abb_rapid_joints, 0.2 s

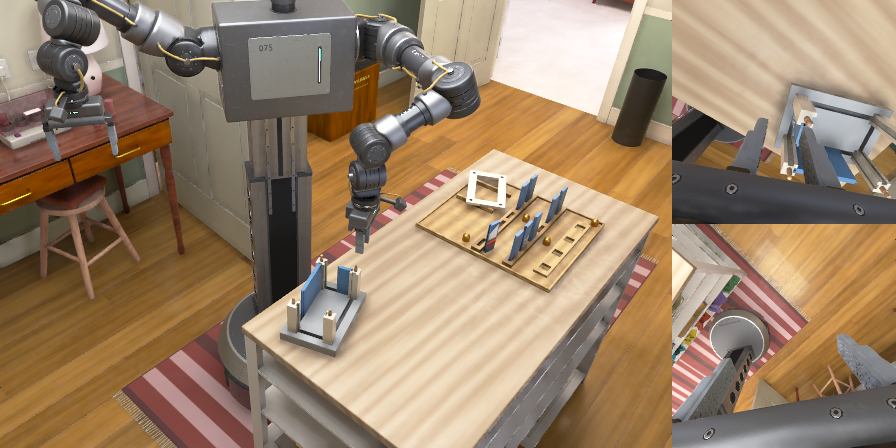R joints -2 127 3 123 -68 31 130, 343 -507 444, 0 0 -100, 0 -100 0, 110. L joints 94 13 -115 102 -66 -1 52, 483 108 180, 1 0 -100, 81 -58 0, 35. Torso joints 912. Base. Camera 1598 -290 1141, -76 22 -61, 26 97 3
T_ROB_R: MoveAbsJ [-1.7,126.9,2.8,122.7,-68.3,30.7,130.3], vmax, fine, tool0;
T_ROB_R: g_MoveTo 110.0;
T_ROB_L: MoveAbsJ [93.6,13.3,-114.6,101.7,-65.9,-1.5,51.6], vmax, fine, tool0;
T_ROB_L: g_MoveTo 35.3;
Set_torso [912.2];
Set_base [0.0,0.0,0.0];

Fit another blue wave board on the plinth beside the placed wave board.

T_ROB_R: MoveAbsJ [-1.6,127.0,2.8,122.6,-68.4,30.9,130.1], vmax, fine, tool0;
T_ROB_L: MoveAbsJ [95.1,21.7,-115.8,108.5,-65.7,-2.7,54.2], vmax, fine, tool0;
Set_torso [911.4];
Set_base [0.1,0.0,0.0];
